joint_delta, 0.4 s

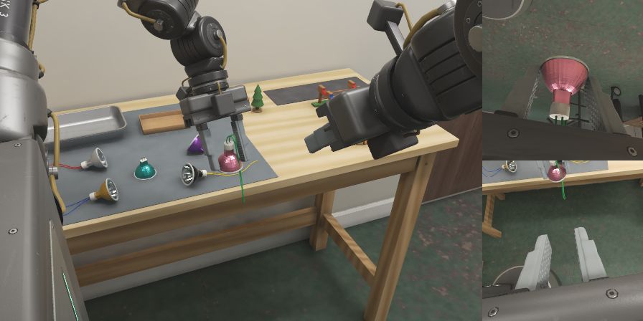R joints 105 0 -65 87 -69 17 92, 439 180 315, -11 70 -71, 99 16 0, 27. L joints -10 127 -9 120 -26 40 -120, 397 410 152, 8 -50 -86, 99 15 1, 49. Torso joints 616. Camera 176 -202 584, 31 77 -55, 93 -36 1

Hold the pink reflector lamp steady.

R500501500499499502498500 L530500339348482630302491
